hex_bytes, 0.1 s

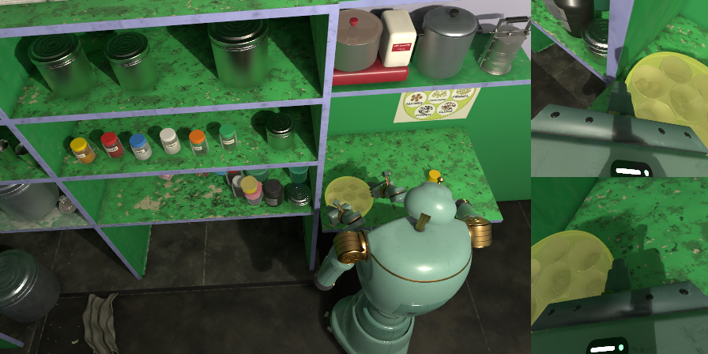R 425 1731 1148, -40 60 70, 87 0 50, 0. L 208 1729 1015, -44 60 67, 85 2 53, 0. Base. Camera 1800, -5 82 57, 100 6 0

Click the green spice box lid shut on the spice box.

81E8007E3800800800FEF81C8017E7800800800FFF800800800
